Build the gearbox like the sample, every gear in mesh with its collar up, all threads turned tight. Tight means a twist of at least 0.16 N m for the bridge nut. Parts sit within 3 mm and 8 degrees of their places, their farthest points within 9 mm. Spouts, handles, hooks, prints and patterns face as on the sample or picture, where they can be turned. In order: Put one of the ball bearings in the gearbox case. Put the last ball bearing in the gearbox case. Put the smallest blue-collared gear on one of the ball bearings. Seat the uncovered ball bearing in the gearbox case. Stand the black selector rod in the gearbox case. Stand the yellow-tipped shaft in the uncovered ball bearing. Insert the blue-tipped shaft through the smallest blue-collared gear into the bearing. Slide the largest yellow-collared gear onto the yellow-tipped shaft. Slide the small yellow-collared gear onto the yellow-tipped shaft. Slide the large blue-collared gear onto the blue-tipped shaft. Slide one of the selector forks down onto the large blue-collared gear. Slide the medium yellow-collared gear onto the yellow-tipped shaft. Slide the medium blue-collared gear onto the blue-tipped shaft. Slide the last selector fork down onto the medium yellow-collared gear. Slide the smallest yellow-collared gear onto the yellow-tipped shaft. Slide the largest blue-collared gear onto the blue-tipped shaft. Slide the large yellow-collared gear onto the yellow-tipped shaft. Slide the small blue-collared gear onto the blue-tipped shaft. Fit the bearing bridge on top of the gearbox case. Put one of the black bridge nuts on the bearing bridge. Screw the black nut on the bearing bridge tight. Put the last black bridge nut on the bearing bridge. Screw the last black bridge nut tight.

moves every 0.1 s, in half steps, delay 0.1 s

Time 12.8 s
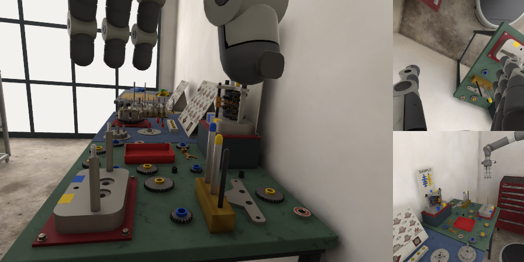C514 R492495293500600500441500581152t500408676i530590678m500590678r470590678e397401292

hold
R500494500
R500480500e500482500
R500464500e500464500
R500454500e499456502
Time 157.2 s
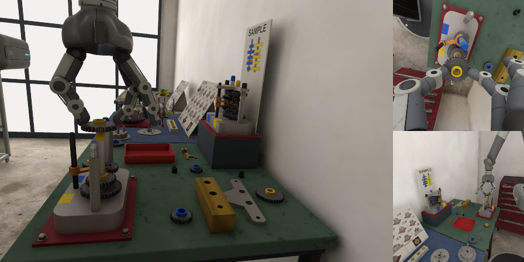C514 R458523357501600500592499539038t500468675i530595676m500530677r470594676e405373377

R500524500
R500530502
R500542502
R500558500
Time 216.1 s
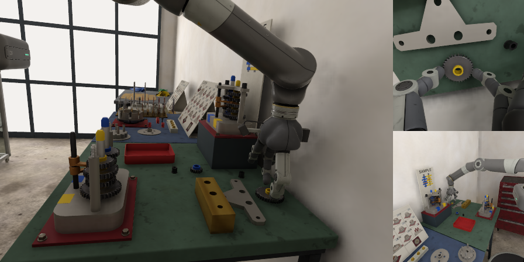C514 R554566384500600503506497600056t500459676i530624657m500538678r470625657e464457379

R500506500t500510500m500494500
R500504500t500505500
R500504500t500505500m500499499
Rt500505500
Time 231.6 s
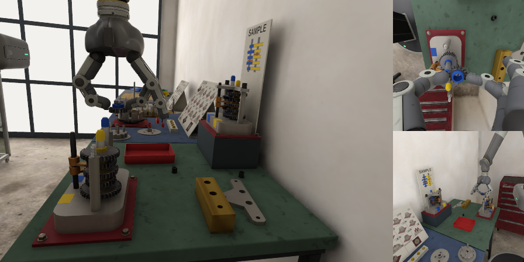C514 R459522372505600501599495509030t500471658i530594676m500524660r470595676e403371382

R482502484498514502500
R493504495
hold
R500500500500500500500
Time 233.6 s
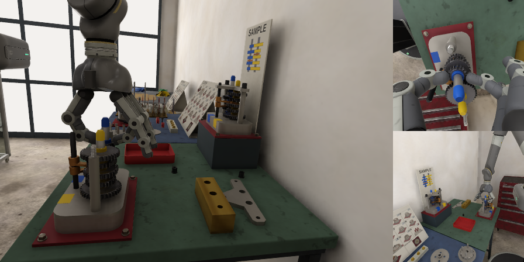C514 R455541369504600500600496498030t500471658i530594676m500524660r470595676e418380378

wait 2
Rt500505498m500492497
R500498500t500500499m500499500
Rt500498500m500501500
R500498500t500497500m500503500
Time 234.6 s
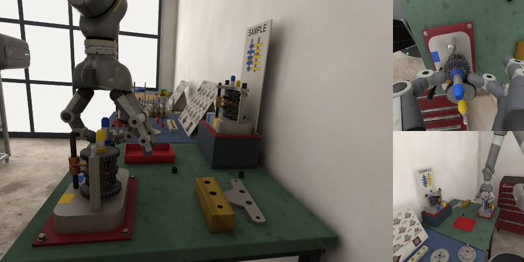C514 R455540369504600500600496498038t500467658i530596675m500529660r470597675e417379378

R500492500i500516489r500516489
Ri500512491r500511491
hold
Ri500505496r500504496
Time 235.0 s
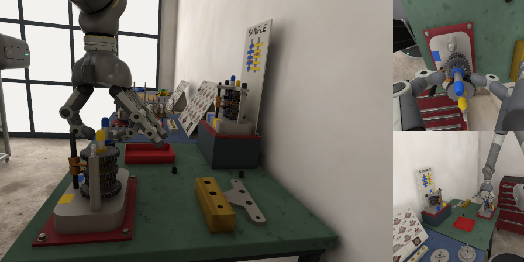C514 R455539369504600500600496498045t500464658i530620661m500533660r470620661e416378378

hold
Rt500494508m500507507
Rt500477518m500525517r500501499
Rt500456519m500545518
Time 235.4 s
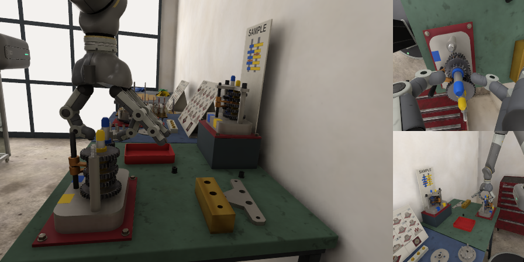C514 R455539369504600500600496498047t500463659i530624658m500534661r470624658e416378378

Rt500456513m500548511
Rt500462502
Rm500516499
hold
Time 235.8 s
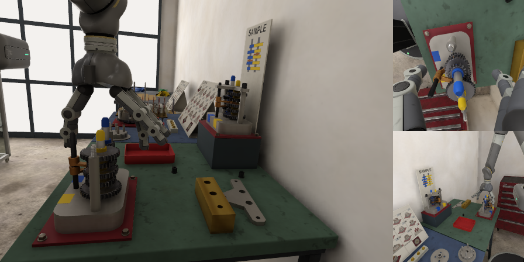C514 R455539369504600500600496498145t500417678i530624658m500586679r470624657e416378378

hold
R500486500t500503500m500496500
R500470500t500512500m500488500
R498444500
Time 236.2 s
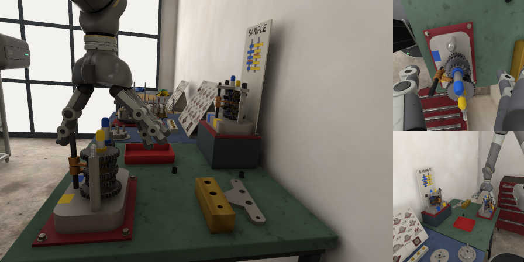C514 R455538369504600500600496498152t500408676i530624658m500590679r470624657e415377379

R500422500t500510499m500490499
R502412502t500508499m500490499
R506414503500502502500t500507499m500489499
R518438504499504504500t500506500m500489500
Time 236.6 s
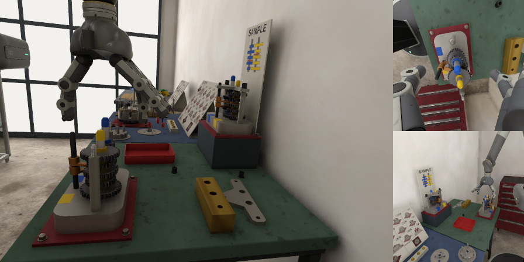C514 R455522369504600500600496498130t500421676i530624658m500575678r470624657e399370382

R533470506499508504500t500507500m500488500
R553506511501514504500t500507500m500487500
R567534515501518504500t500508500m500488500
R581554516501520504500t500508500m500495500
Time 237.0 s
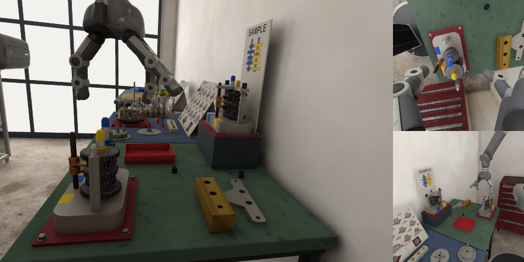C514 R462514371502600500600498492108t500429676i530624658m500561678r470624657e398370383

R588562519501522504500t500509500m500495500
R590566520501522504500t500509500m500496500
R590566520501522504500t500510500m500496500
R590566520502524502500t500510500
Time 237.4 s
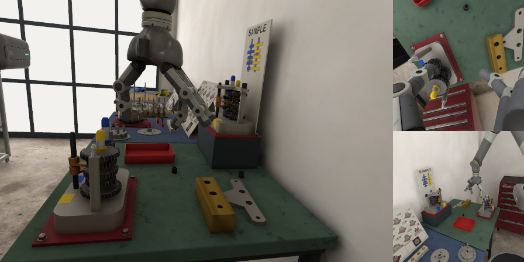C514 R481527375497600501597503475092t500438676i530624658m500553678r470624657e421381385

R590566520502524502500t500501500i500500499m500493500r500499501
R590568520502524502500t500499500i500501499m500499500r500501500
R586568519502522502500t500503500
R571570515502518500500t500505500i500502498m500495500r500499501
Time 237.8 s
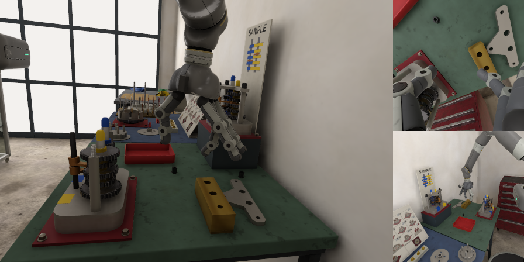C514 R501542380493600503590507458081t500443676i530621660m500548678r470624657e441399388

R551568511502512500500t500502500i500503497m500502500r500499500
R528552504500506498500t500502500m500496500r500499501
R510534501i500505496m500504500r500501499
R500516500
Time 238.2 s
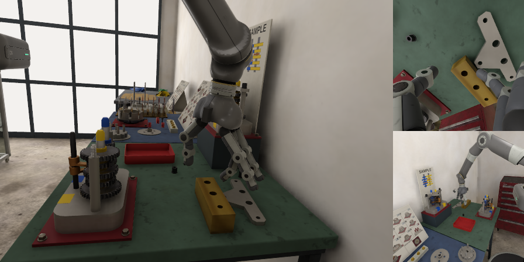C514 R513556382491600504586510449078t500446676i530621661m500548678r470624658e452415389

Rm500503500
Ri500501499
hold
R500500500
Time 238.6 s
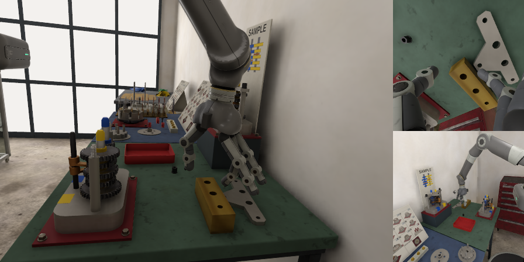C514 R513558382493600504586508449080t500447676i530625657m500550678r470624657e453416389

R500508500
R502518500
R502524500
R500526500
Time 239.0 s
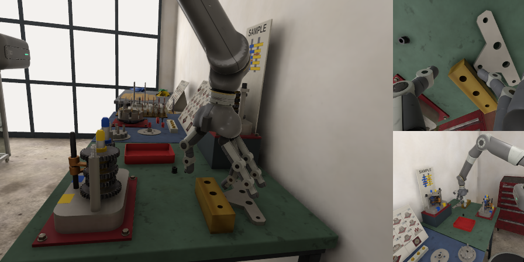C514 R513561382493600504586508449080t500447676i530625657m500550678r470624657e453417389

R500520500500502500500
R500516500
R500510500
R500506500
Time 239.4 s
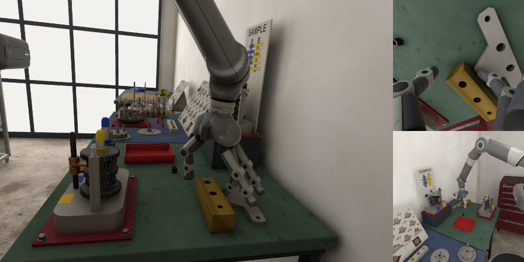C514 R513566382492600504585509449080t500447676i530625657m500550678r470624657e455421389

R502504500
R504504501
R508504501
R512504500m500503501
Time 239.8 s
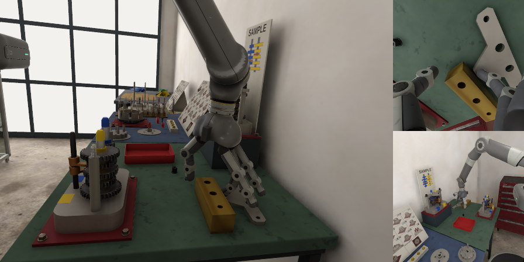C514 R514566382493600504585508448078t500447676i530625657m500548678r470624657e455421389

R522504499
R531504498m500504501
R531504498m500505501
R526502499m500506501
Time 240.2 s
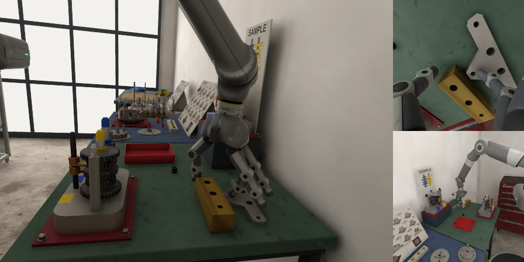C514 R519566382493600504585508448077t500447676i530625657m500548678r470624657e457424389

R516492498m500506501
R506480499m500506501
R502472498m500501500
R498472500m500498500
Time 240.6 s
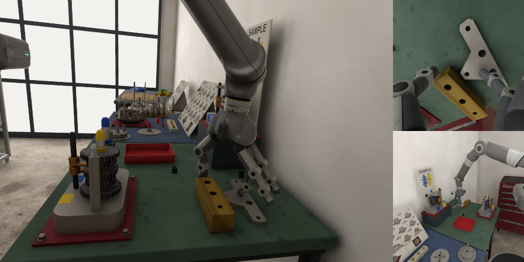C514 R522563382493600504585508449083t500447676i530625657m500553679r470624657e457425389

R498484502m500497499
R500494500
R500500500
hold
R498500500
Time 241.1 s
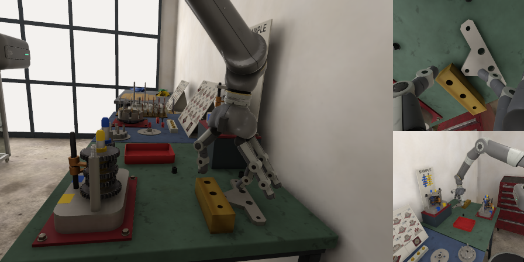C514 R522560382493600504585508449080t500447676i530625657m500550678r470624657e456423389

R492496501
R482492502
R467488502
R459486503
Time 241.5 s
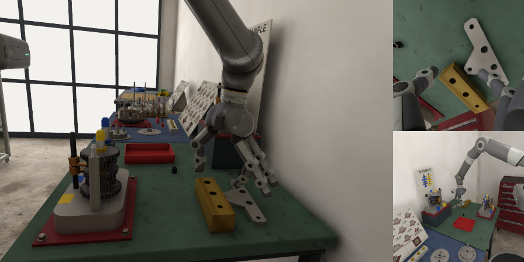C514 R519559382493600504585508449080t500447676i530625657m500550678r470624657e455421389

R469496502
R486506502
hold
R498502500
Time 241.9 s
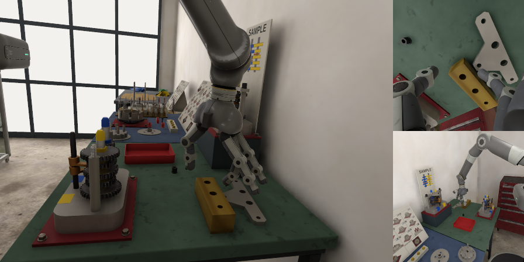C514 R513558382493600504585508449080t500447676i530625657m500550678r470624657e453416389

hold
hold
R502508500
R500518500
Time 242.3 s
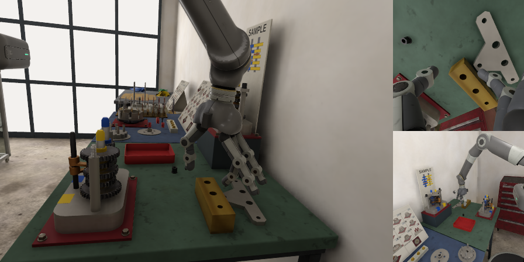C514 R513559382493600504585508449080t500447676i530625657m500550678r470624657e453416389

R498526500
R500526498
R500520498
R500514500502500500500
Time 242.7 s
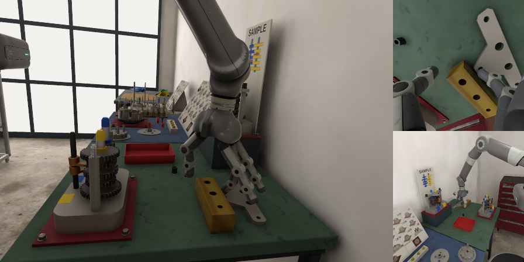C514 R513564382492600504585509449080t500447676i530625657m500550678r470624657e454420389

R500510500
R500508500
R502504502
R503504504
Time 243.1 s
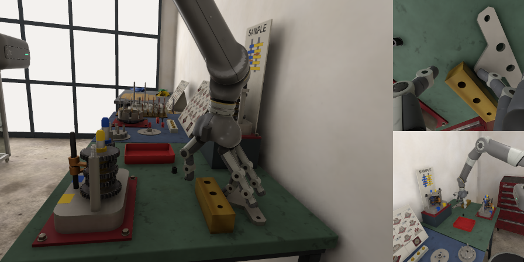C514 R513566382493600505585509449079t500447676i530625657m500550678r470624657e455421388

R507504505m500501501
R512504504
R521504507m500502501
R529504510m500504501
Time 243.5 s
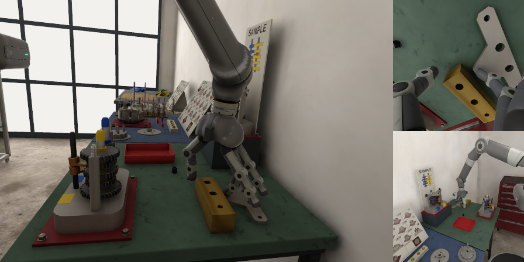C514 R516566383493600505585508448077t500447676i530625657m500548678r470624657e456422389

R529504510
R525502509m500505501
R515492506m500506501
R504480502
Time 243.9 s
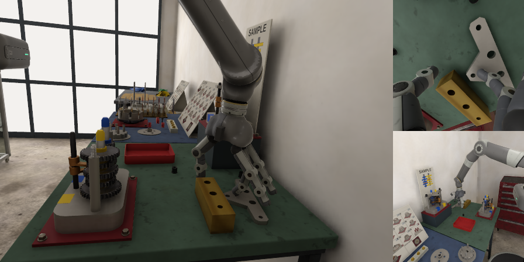C514 R521565385493600505585509449079t500447676i530625657m500550678r470624657e457426390

R502472500m500501500
R500472500m500498499
R500484500
hold
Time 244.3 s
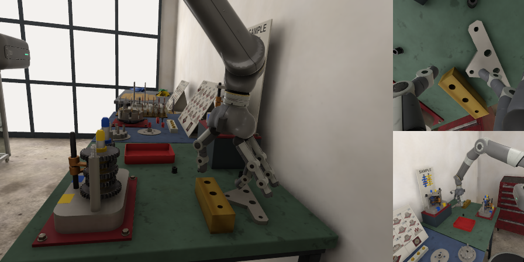C514 R522560385493600505585509449081t500447676i530625657m500552678r470624657e456423390

hold
R500498500500508500500t500504500m500496500
R500496498500518500500t500512499m500488500
R502492496500534500500m500488500
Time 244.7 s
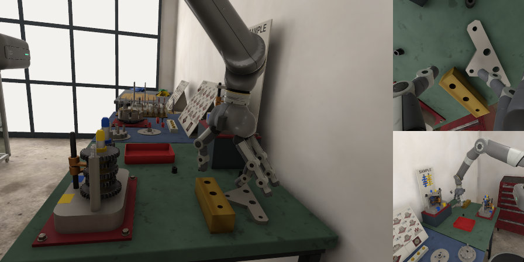C514 R522560385493600505583509445077t500448676i530625657m500549678r470624657e456423390

R505490493500546500500t500512500m500488500
R505492493500550500500t500512500m500488500
R505496493500548500500t500512500m500488500
R503502494500534500500t500512500m500489500
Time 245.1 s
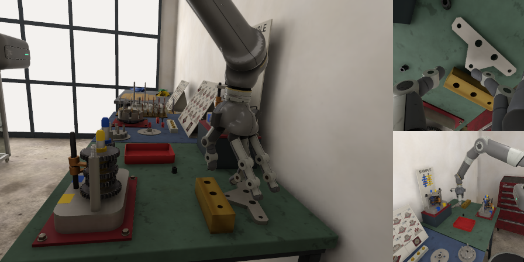C514 R523558383495600507559509420049t500462676i530625657m500534678r470624657e455422392

R502508498500518500500t500504499i500499501m500495499r500499501
Rt500502500i500499500m500498500r500501500
R500502500t500502499m500496499r500500501
Rt500508498i500496503m500488497r500495504
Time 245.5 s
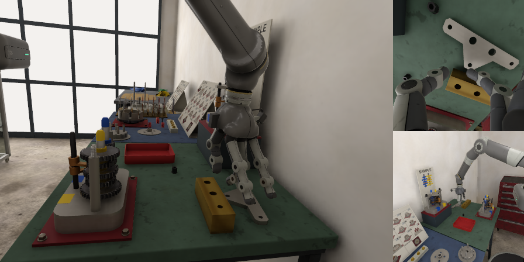C514 R523559383496600508549509413034t500469675i530623658m500527678r470625657e456423393

Rt500501500i500501499m500499500r500499500
R500502500t500506499i500499502m500492498r500497502
R500510500t500499501i500503498m500506502r500504497
R500518500
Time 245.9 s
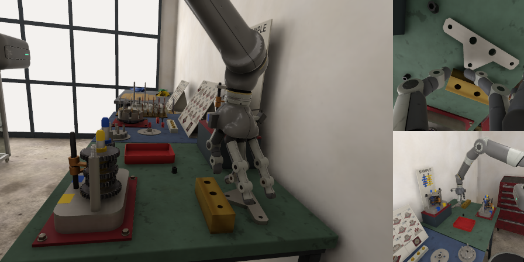C514 R523559383496600508549509413023t500474675i530623658m500520676r470622659e456423393

R500522500i500501499
R500524500t500499501
R500522500
R500516500
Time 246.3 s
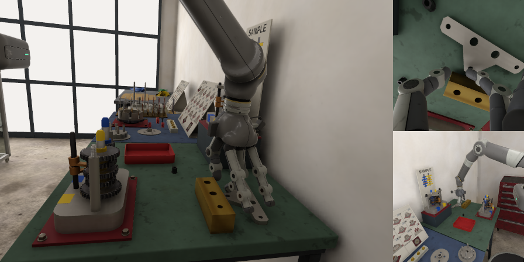C514 R523565383495600508549509413029t500472676i530624657m500525678r470625656e457426392

R500510500
R500506500
R502504498
R504504499
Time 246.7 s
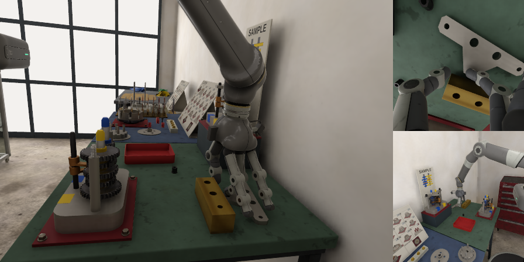C514 R523566382496600508549509413029t500472676i530625657m500525677r470625657e458428392

R508504497
R511502495
R519502490m500503502
R528502487m500504502
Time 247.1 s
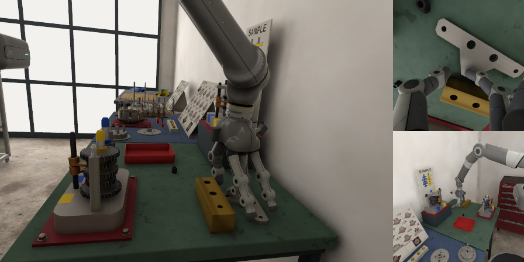C514 R525566382496600508549509413027t500472676i530625657m500523677r470625657e458429392

R528502487m500504502
R524500489m500505502
R515490492m500506502
R504480497
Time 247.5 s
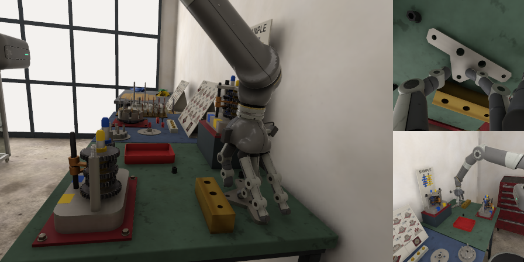C514 R531566379495600508549509413029t500472676i530625657m500525678r470625657e460433390

R500472500m500501500
R498472502m500498499
R500484500
R500496500
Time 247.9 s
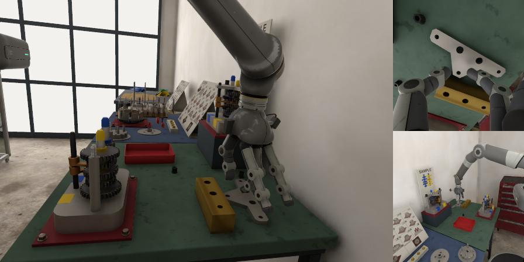C514 R531560379496600508549509413031t500472676i530625657m500527679r470625657e459430390

hold
hold
R491496505
R481492508
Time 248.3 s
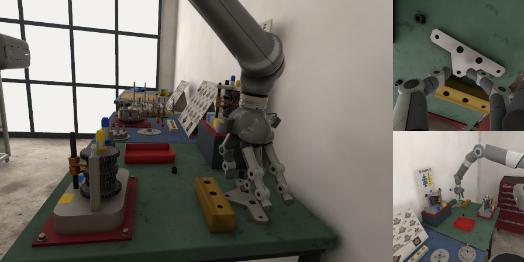C514 R531560379496600508549509413031t500472676i530625657m500526678r470625657e459430390

R470486514
R464486515
R472496513
R485506508
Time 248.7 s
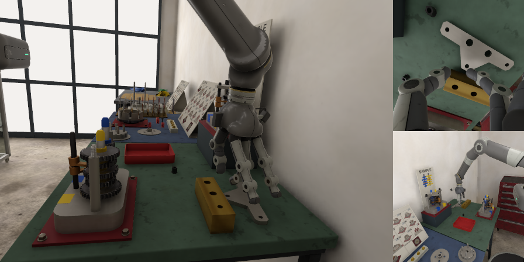C514 R524558382496600508549509413031t500472676i530625657m500526678r470625657e456423392

hold
R500502500
hold
hold
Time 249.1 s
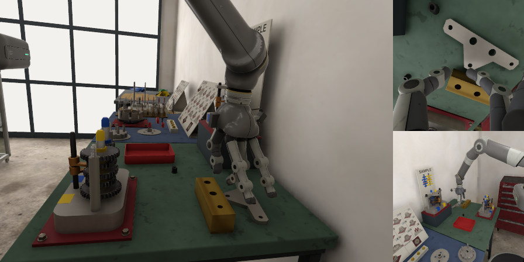C514 R523559383496600508549509413031t500472676i530625657m500526678r470625657e456422393

R500510498
R500520500
R500524500500502500500
R500524500
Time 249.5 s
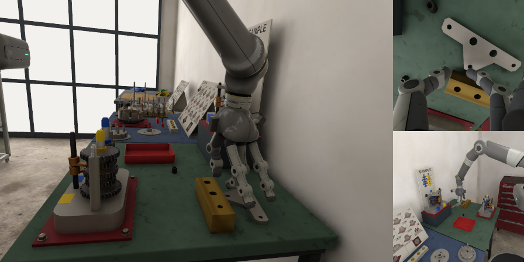C514 R523562383496600508549509413031t500472676i530625657m500526678r470625657e456424393

R498522500
R500516500
R500510500
R500506500
